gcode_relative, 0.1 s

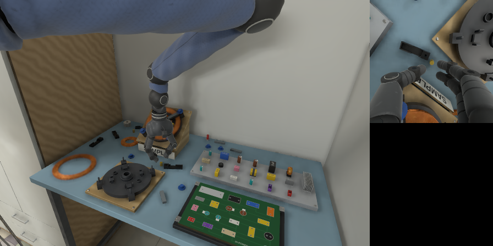R 683 -195 52, -1 0 -100, -77 64 1, 24, tips 0 -24 177, 15 22 178, -15 22 178. Base. Camera 87 -697 583, 76 48 -44, 54 -84 1

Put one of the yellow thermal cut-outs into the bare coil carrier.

G91 G1 X0.1 Y0.1 Z-0.6 A0.0 B0.0 C0.0 S24.2
